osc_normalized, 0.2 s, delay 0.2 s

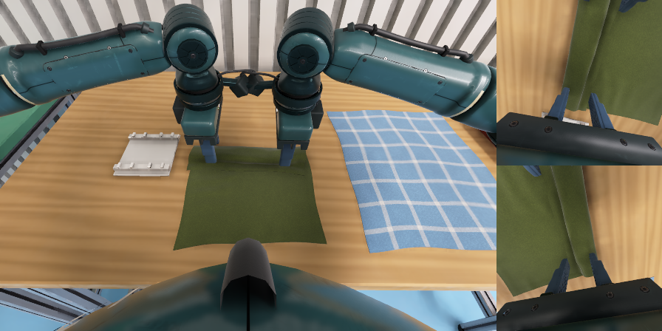R 434 -70 43, 13 -1 -99, 99 -4 13, 37. L 441 70 44, 11 0 -99, -99 4 -11, 37. Base. Head 0 49. Camera 107 0 370, 66 0 -75, 0 -100 0

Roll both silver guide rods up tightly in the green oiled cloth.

[0.069, -0.007, 0.011, 0.007, 0.104, -0.002, 0.85, 0.073, 0.003, 0.010, 0.001, 0.104, 0.001, 0.86, 0.000, 0.000, 0.000, 0.000, 0.000]
